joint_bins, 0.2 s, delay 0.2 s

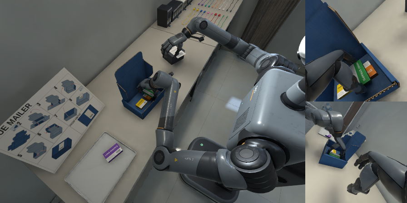R joints 19 60 1 109 98 -65 -30, 582 -261 956, 20 31 -93, 53 76 37, 62, tips 17 8 124, 27 86 125, 6 87 125, -16 86 121. L joints 48 25 -54 101 23 -86 61, 594 -23 843, -1 0 -100, -99 11 1, 76, tips 17 -1 124, 28 -95 127, 6 -92 124, -16 -90 121. Torso joints 562. Base. Camera 270 418 1565, 31 -45 -84, -85 -52 -4

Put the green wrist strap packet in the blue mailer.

128 128 128 128 128 128 128 166 128 128 128 128 128 128 128 128 128 128 128 128 128 128 128 128 128 128 128 208 128 132 128 128 126 128 128 124 128 128 127 128 128 128 128 128
